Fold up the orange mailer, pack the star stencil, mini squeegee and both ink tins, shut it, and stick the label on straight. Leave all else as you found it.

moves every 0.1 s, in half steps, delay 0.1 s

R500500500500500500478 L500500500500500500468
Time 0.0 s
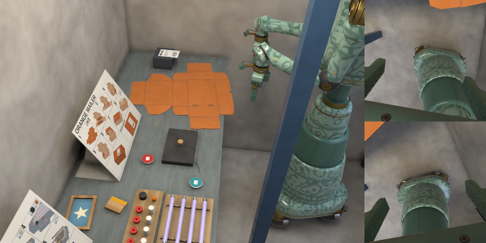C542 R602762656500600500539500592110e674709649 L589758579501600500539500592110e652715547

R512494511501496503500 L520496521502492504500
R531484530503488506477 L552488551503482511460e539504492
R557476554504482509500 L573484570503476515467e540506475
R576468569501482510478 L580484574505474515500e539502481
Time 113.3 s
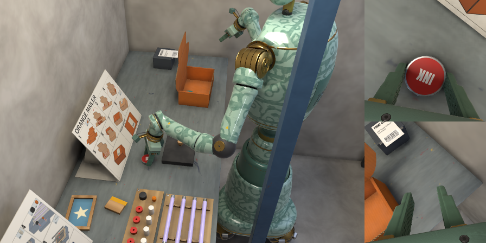C542 R556742680449577539560500580034e616752621 L464795508475596493474500597053e537734472

Le453432454
Le449430464
Le450432474
Le453436482
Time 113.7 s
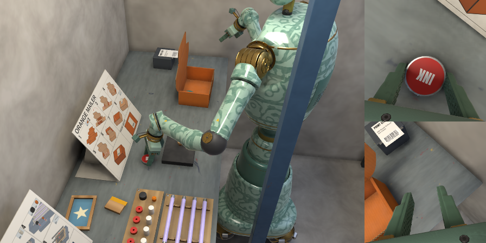C542 R556741680449577539560500580034e616752621 L464795508475597493474500597053e526719464

Le456440488
L503500499e459444495
Le463450500
L501500498e467458504
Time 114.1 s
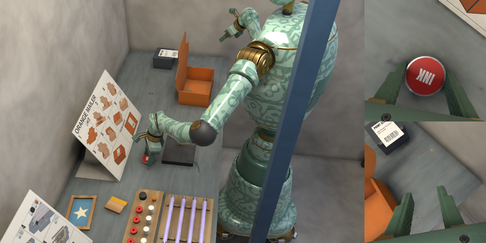C542 R556741680449577539560500580034e616752621 L464795508475597493474500597053e519709462

Le474466506
Le478470506
Le480474507
L501498498e483476506
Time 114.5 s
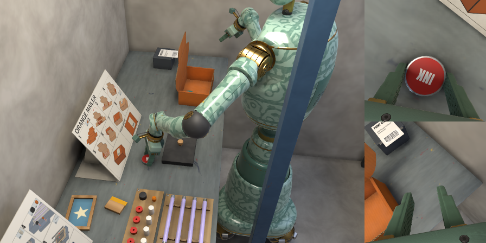C542 R556741680449577539560500580034e616752621 L464795508475597493474500597053e513701463

L504478500e489470498
L510452506
L521430519
L530420536
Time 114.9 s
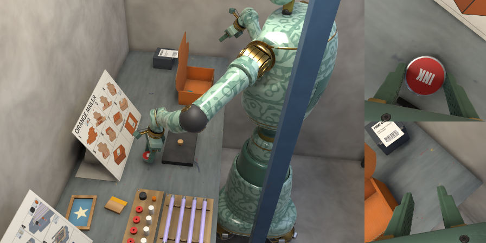C542 R556742680449577539560500580034e616752621 L466788509475597494474500597053e510694463

L536434562498508499500
L541460586498516499500
L540476599500520500500
L541484602500522500500
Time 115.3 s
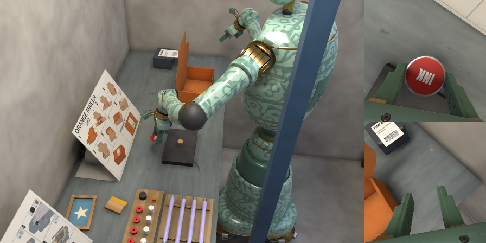C542 R556742680449577539560500580034e616752621 L474775524475597495482500598053e509692463

L542488600501522498500
L543488601501520498500
L546488600500520500500
L547486599502522501500
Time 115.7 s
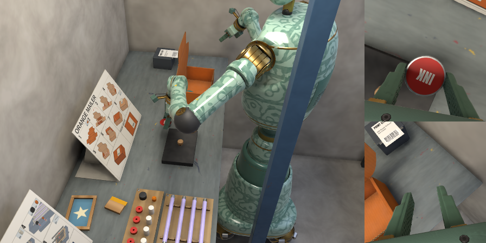C542 R556742680449577539560500580034e616752621 L484773546475597499498500600053e505706474

L555484592502524504500
L563484587502528508500
L569484581501532510500
L572484579501534510500e495534573
